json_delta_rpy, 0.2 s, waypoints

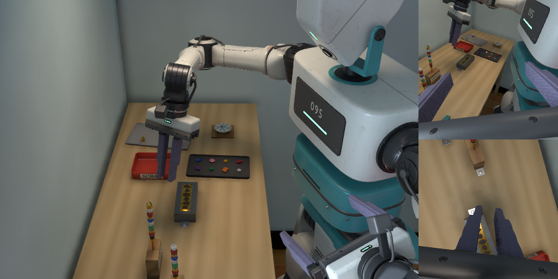R 442 -195 999, 20 14 -97, 66 -75 3, 22. L 279 258 1180, -6 -95 -32, -96 -4 29, 128. Base. Camera 677 799 1780, -28 -79 -55, -94 34 -1

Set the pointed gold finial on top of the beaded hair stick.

{"right": {"position": {"x": -3.2, "y": -51.5, "z": -10.9}, "rotation": {"roll": -2.1, "pitch": 1.4, "yaw": 5.0}}, "left": {"position": {"x": 0.0, "y": 0.4, "z": 0.0}}, "base": {"forward": 0.0, "left": 0.0, "turn_left": -0.1}}
